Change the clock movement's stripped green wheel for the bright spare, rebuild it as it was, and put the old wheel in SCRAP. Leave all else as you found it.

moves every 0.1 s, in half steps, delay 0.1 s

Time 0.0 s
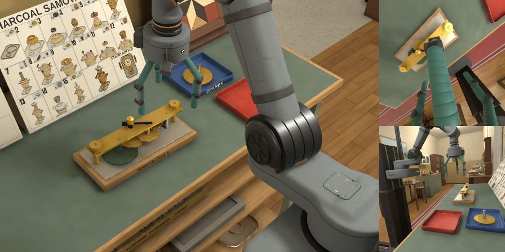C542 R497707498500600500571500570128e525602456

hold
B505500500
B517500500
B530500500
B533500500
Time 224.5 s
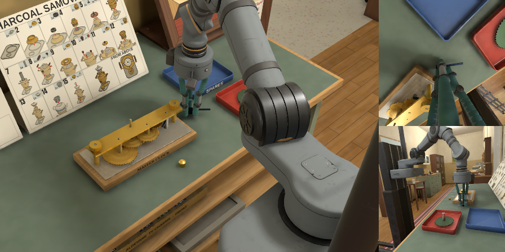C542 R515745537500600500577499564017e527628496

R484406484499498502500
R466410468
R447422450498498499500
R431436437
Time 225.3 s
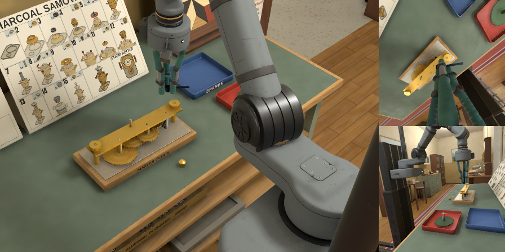C542 R491714516500600501576500565016e516607473

R422486429
R431496435497498501500
R449514454
R472532477
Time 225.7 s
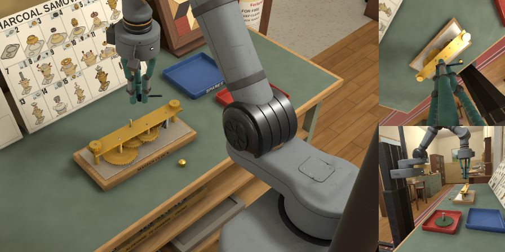C542 R478712503500600500575500566016e508606464

R488542492
R497544498502498501500
R500538500
R500532500
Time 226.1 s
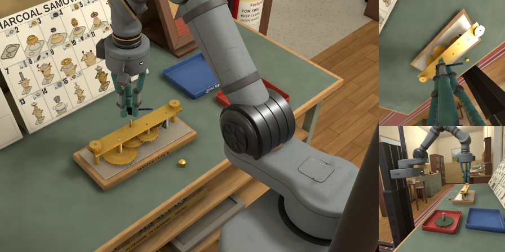C542 R475721501500600500575500566016e504610466

R500522500
R500516500
hold
hold
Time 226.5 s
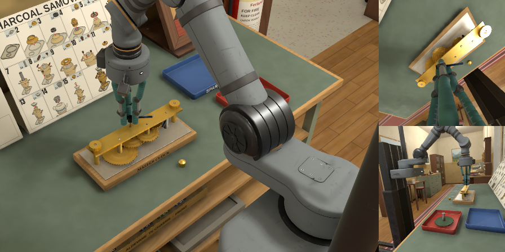C542 R475726501500600501575500566016e503612467

hold
R500510500
R500522500
R500524500
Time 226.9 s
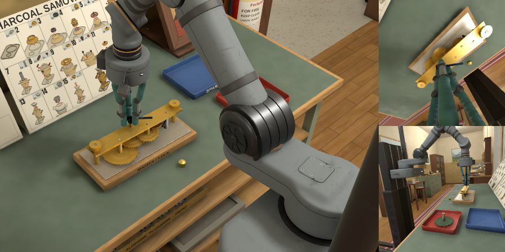C542 R475727501500600501575500566016e502613468

R501518498
hold
R500502500
hold
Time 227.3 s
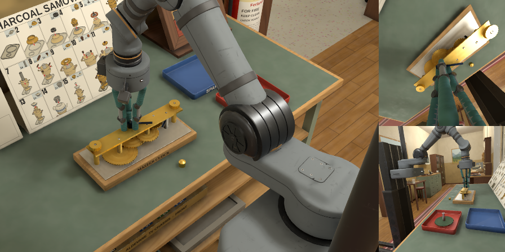C542 R475730501500600501575500567016e502614469

hold
R500502500498500499517
R500500500
hold
